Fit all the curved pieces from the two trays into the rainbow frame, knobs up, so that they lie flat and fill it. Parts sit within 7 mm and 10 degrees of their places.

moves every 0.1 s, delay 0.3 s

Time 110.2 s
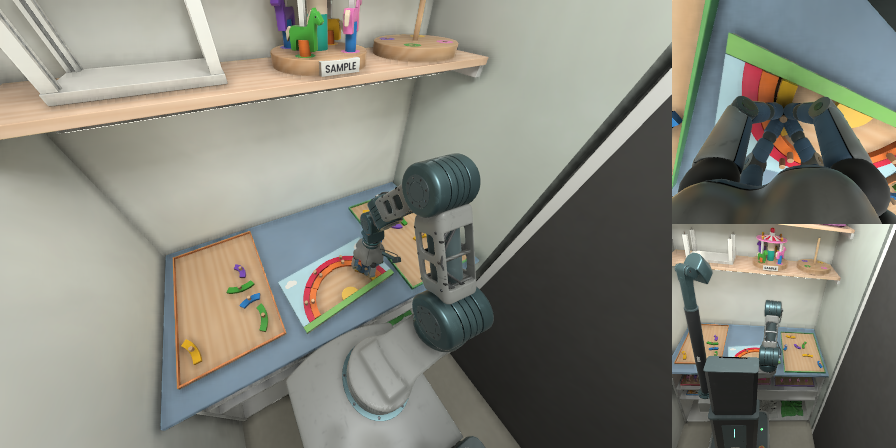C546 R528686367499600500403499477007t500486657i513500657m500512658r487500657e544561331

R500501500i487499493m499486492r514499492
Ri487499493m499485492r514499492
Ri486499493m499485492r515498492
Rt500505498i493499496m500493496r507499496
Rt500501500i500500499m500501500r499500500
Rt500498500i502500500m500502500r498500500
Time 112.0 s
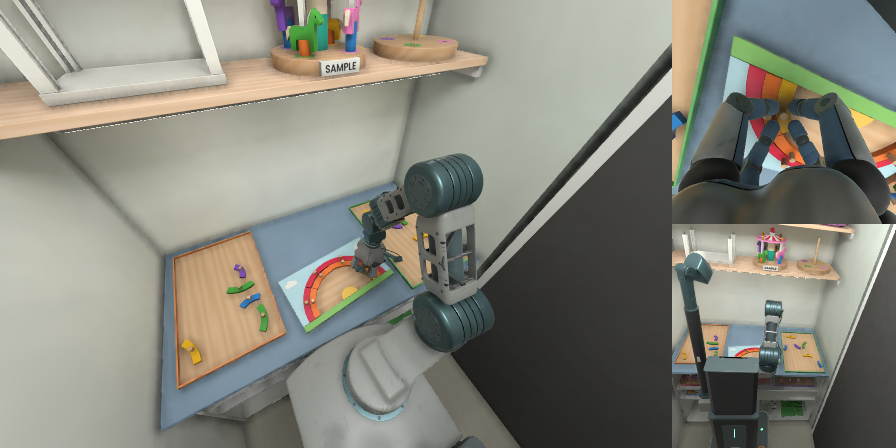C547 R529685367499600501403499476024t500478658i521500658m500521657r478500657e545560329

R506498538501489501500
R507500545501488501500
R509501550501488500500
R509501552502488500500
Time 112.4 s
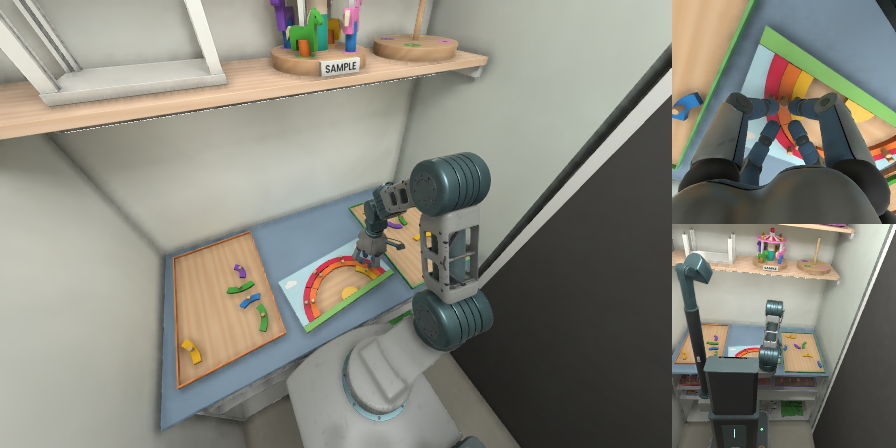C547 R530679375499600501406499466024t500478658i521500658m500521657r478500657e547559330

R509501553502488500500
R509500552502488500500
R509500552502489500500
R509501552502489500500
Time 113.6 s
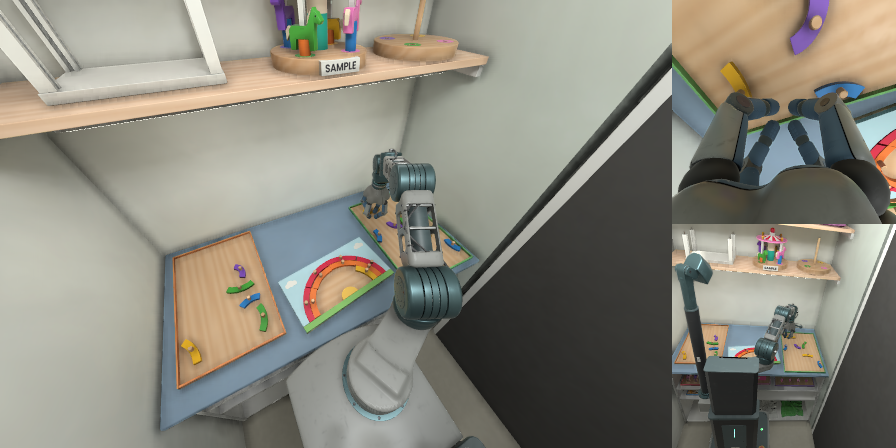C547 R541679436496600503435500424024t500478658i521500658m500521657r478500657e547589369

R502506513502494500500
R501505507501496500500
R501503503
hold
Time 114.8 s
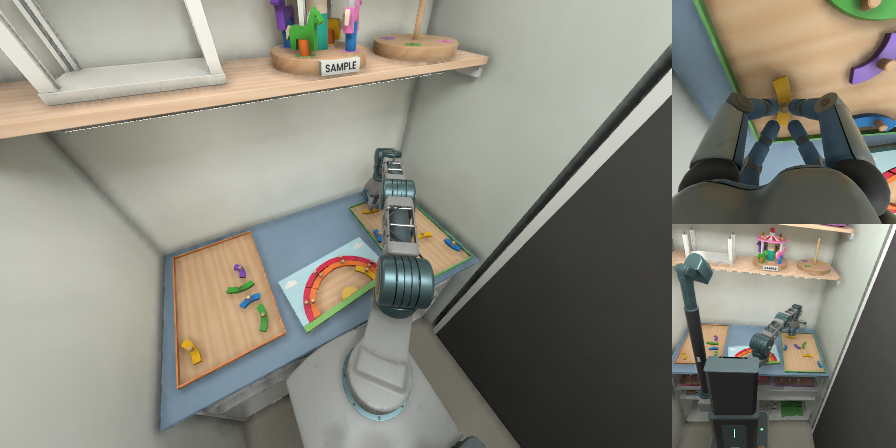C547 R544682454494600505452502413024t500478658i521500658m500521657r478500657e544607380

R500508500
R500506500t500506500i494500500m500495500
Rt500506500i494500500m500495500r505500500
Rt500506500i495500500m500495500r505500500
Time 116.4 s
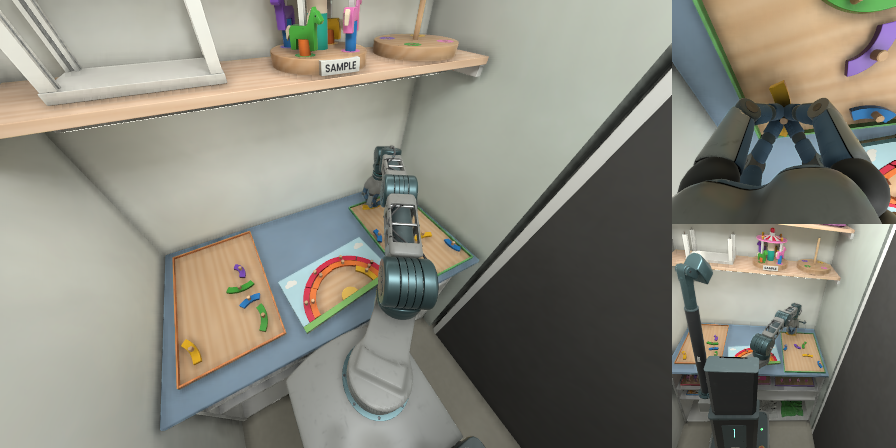C547 R543678452495600506447502415007t500488657i512500657m500514657r486500657e544602378

R477498453499518500500
R475500450499518500500
R475501449499518500500
R475501448499518500500
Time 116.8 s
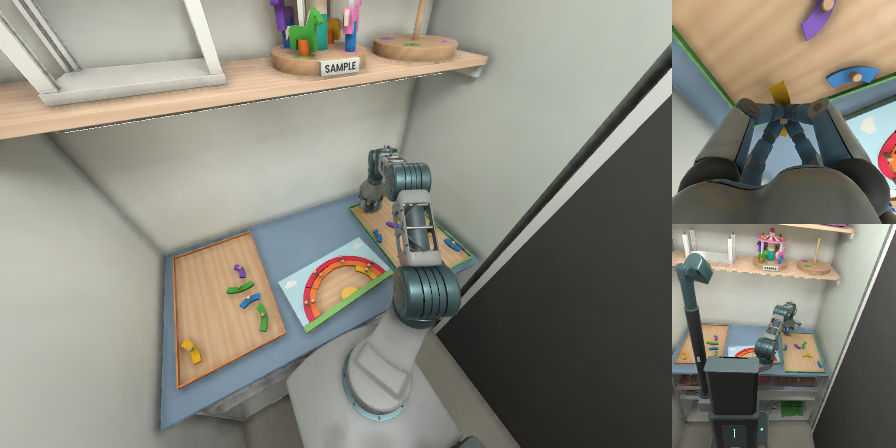C547 R535675438497600508428503431007t500488657i512500657m500514657r486500657e544586368

R474501448498518500500
R475501449498518500500
R475501449499518500500
R475501449499518500500e492485471
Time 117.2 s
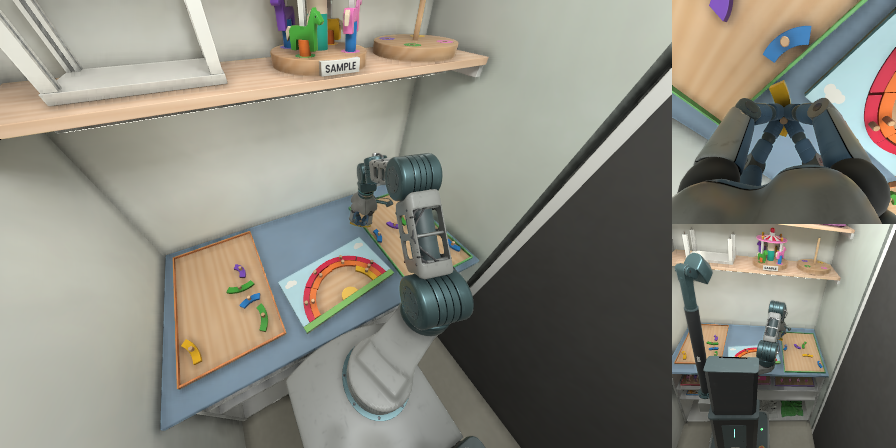C547 R525675417499600508412503453007t500488657i512500657m500514657r486500657e541573354

R475501449499518501500
R475501450499518501500
R475500450499518500500
R474500450499518500500
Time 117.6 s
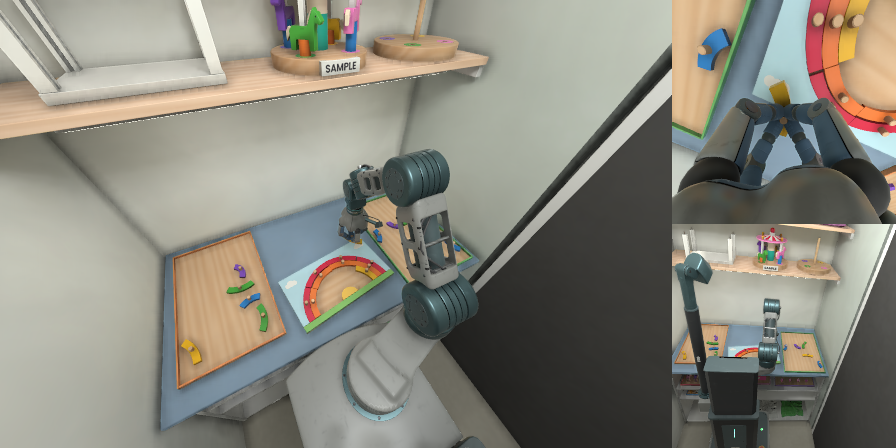C547 R516675398501600508403503474007t500488657i512500657m500514657r486500657e537565341

R475501449499518500500
R475501450499518500500
R475501450499518500500
R475500450499518500500
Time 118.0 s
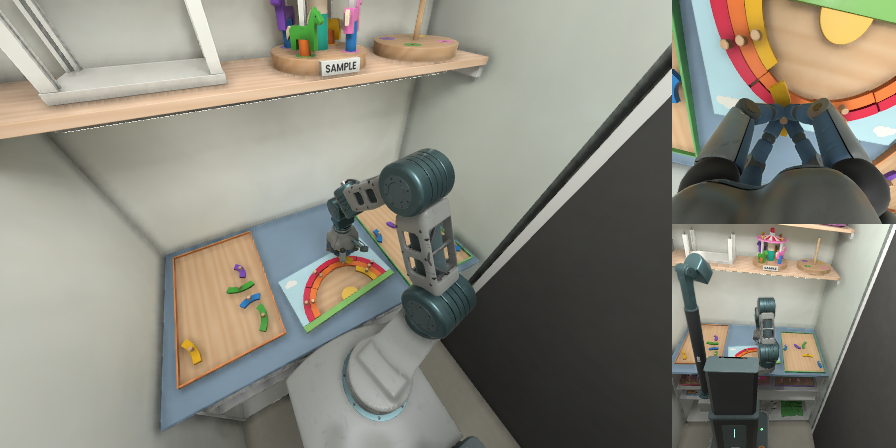C547 R505675377502600508400502500007t500488657i512500657m500514657r486500657e533559330

R477500453499518501500e493498483
R479501458499518501500e493499486
R483503466499518500500e492501490
R487505474499516500500
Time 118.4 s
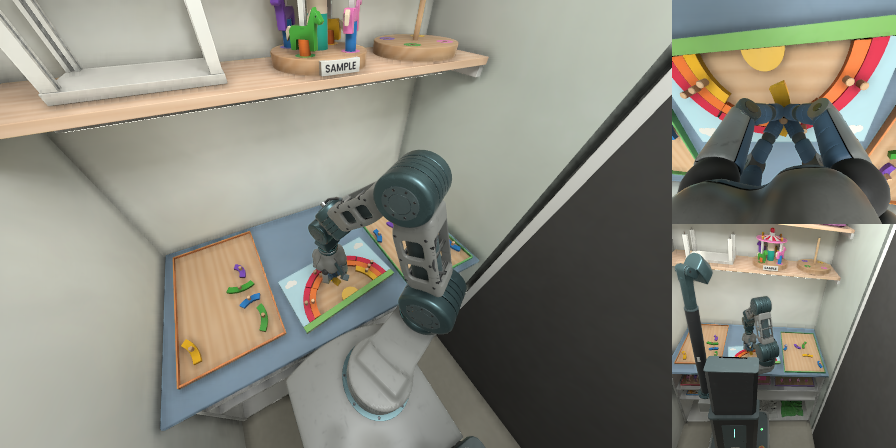C547 R494675353504600507404502529007t500488657i512500657m500514657r486500657e529556322

R492506484499512500500
R496506492499507501500
R498505498499503501500
R499503500
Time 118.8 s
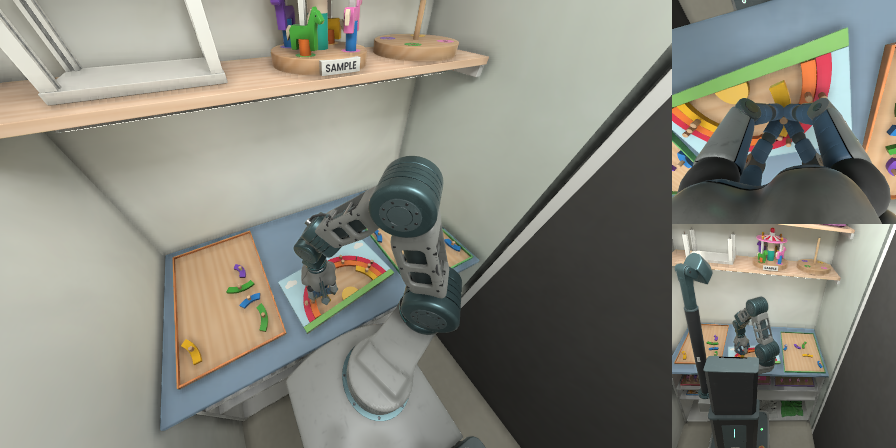C547 R487676340505600505414502551007t500488657i512500657m500514657r486500657e526556317

R500501500
R500500500500500500500
hold
hold
R500507500500502500500
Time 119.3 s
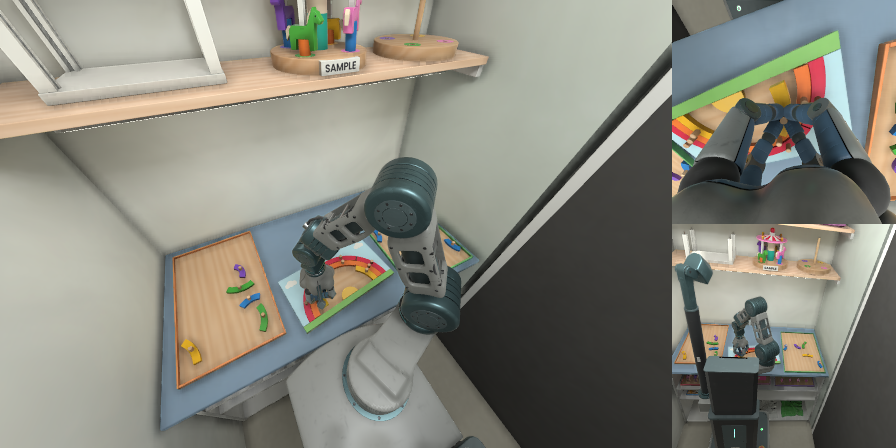C547 R486678338505600504416502555007t500488657i512500657m500514657r486500657e524557317

R500512499500503501500
R500514499
R500512499500501501500
R500511500
R499510499
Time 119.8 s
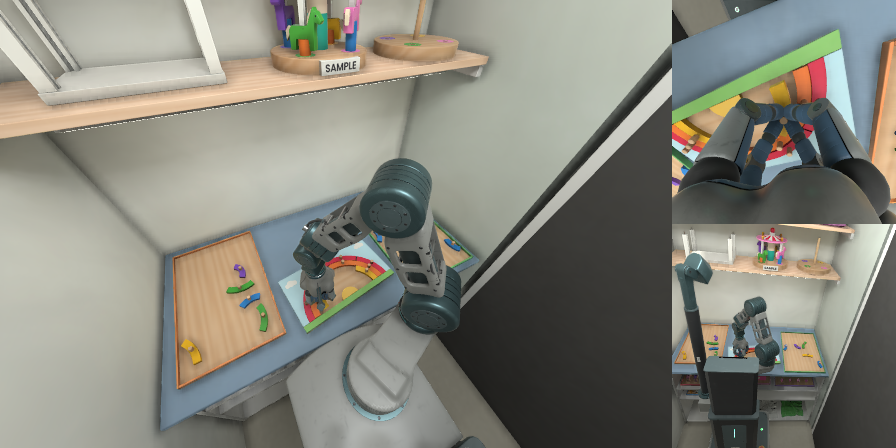C547 R486681338504600504418501557007t500488657i512500657m500514657r486500657e523557318

R497508496
R494506493
R495505494
R497504498
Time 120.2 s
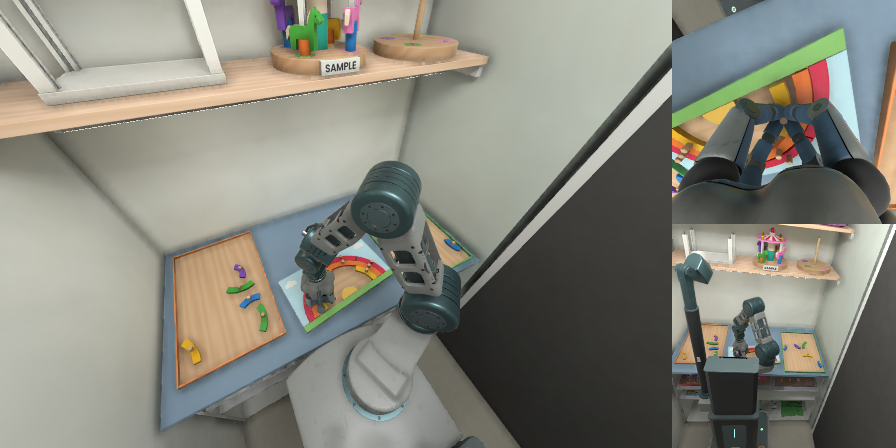C547 R486685338504600504418501558007t500488657i512500657m500514657r486500657e519559319

R499503499
hold
hold
Rt500507497i490501495m500488494r511501495
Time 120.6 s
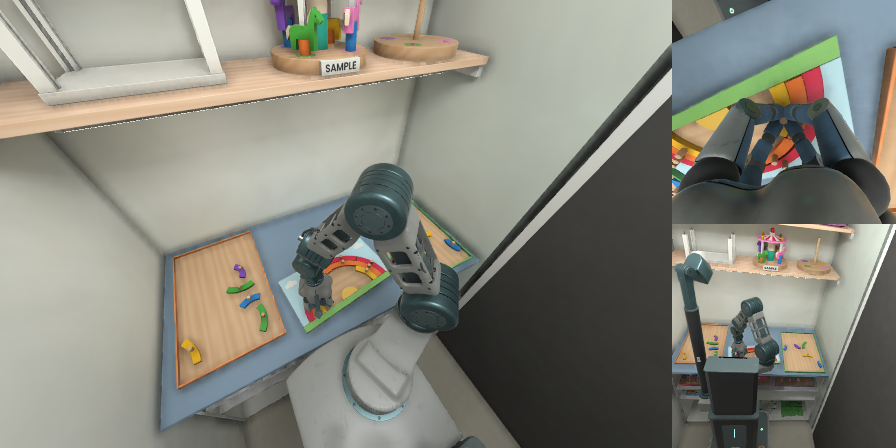C547 R485687336504600504418501558007t500488657i512500657m500514657r486500657e517560319

Rt500502499i497500498m500496498r504500498
Rt500499500i501500500m500501500r499500500
Rt500497500i503500500m500503500r497500500
Rt500495500i505500500m500505500r495500500
Rt500491500i509500500m500508500r492500500
Rt500490500i510500501m500509500r494500500
Rt500491500i510500501m500509501r498500500
R500500500i508500501m500507500
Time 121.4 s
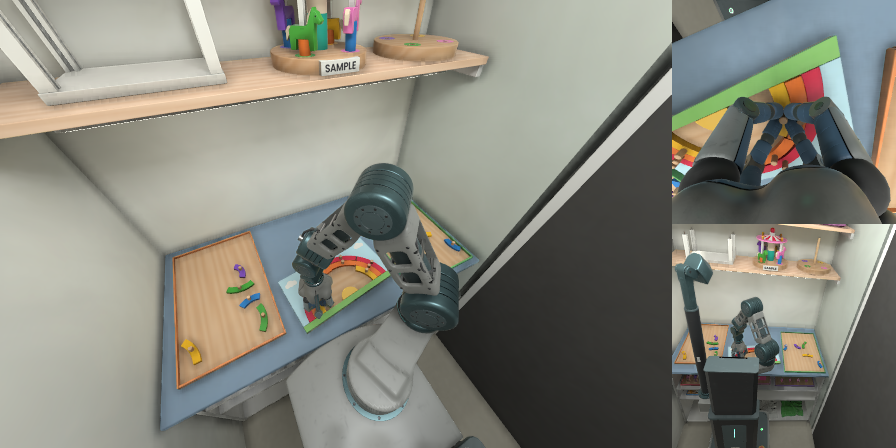C547 R484687336504600504418501558010t500486657i513500657m500515657r483500657e517561319

R500496500t500498500m500504501
R500492501t500503500i504500501m500500501
R502487502500502500500t500504500i498500501m500496500
R506484504500505500500i496500500m500495500
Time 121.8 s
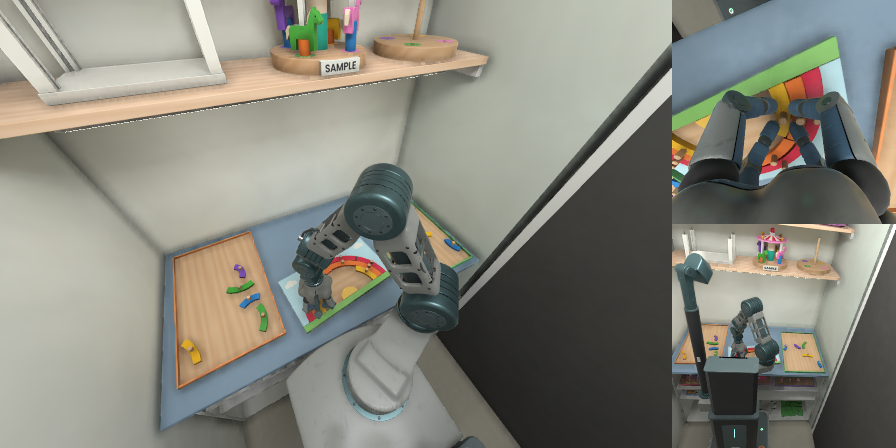C547 R484687336504600504418501557031t500475657i523500657m500525657r478500657e517560319

R513485509500509500500
R521490514500512500500
R530495521500513501500
R536499525500514501500i499500500
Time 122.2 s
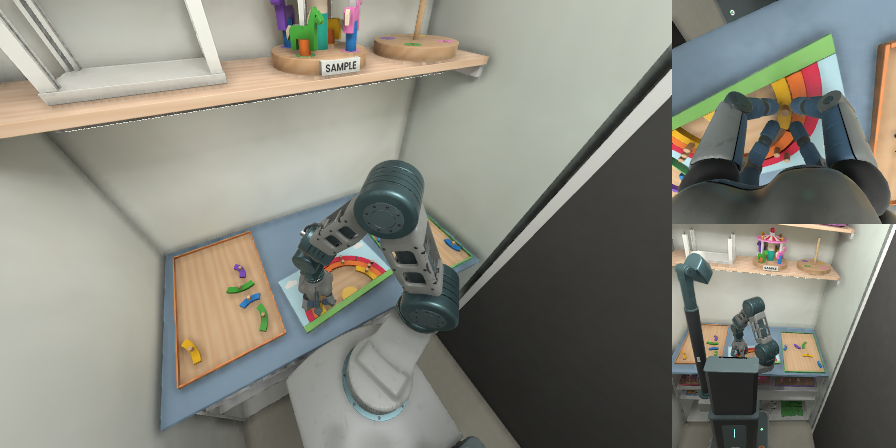C547 R485683336504600504419501559028t500477657i525500658m500524658r478500657e521558318

R541500529500514501500
R544501530500514500500
R545500531500514500500
R544500531500514500500e522504504
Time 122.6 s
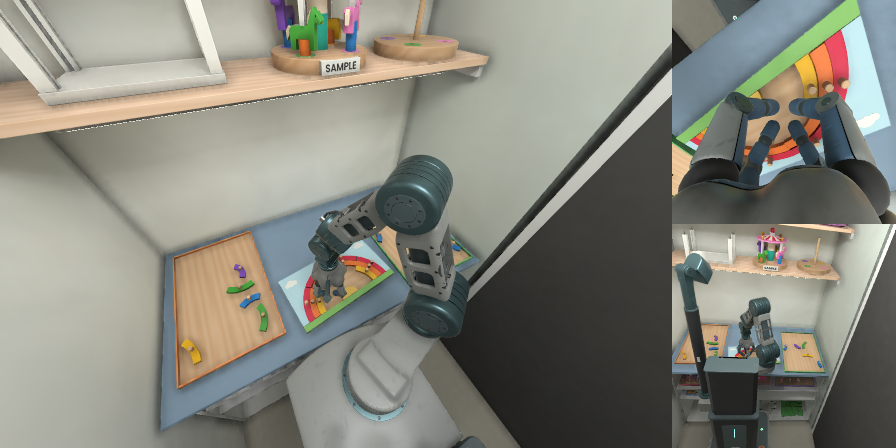C547 R497679345503600503432500574024t500478657i522500657m500522658r478500657e530556318

R544501532501514501500
R545501531501514501500
R545501532500514500500
R545500532500514500500
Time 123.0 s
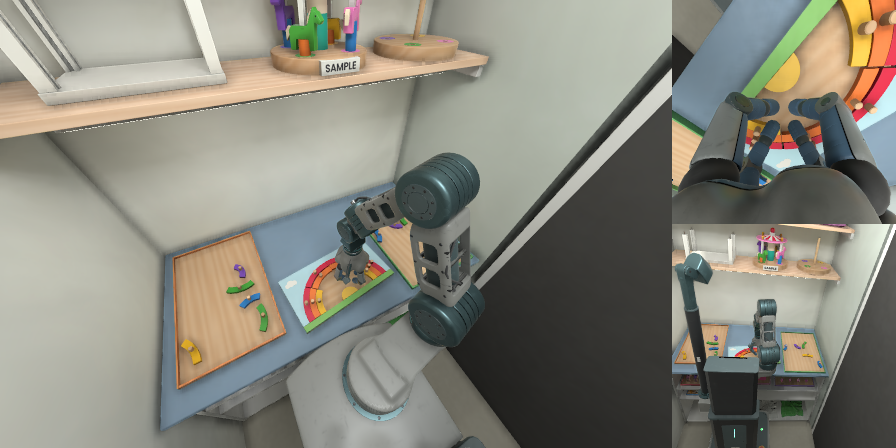C547 R513679356503600502447500585024t500478657i522500657m500522658r478500657e540557321

R545500531501514500500
R545500531501514500500
R544501532500515500500
R544501532500515500500
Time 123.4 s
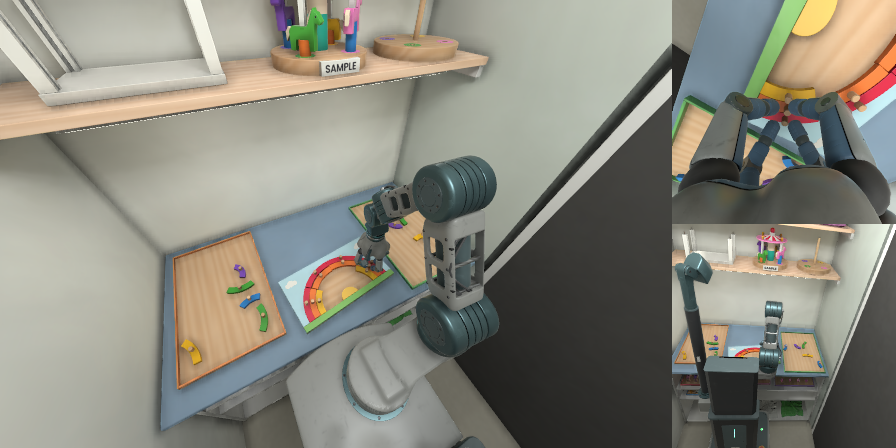C547 R532679369502600501465499594024t500478657i522500657m500522658r478500657e548559326

R544501531500514500500
R545500531501514500500e521516515
R545500531501514500500
R545500531500514501500
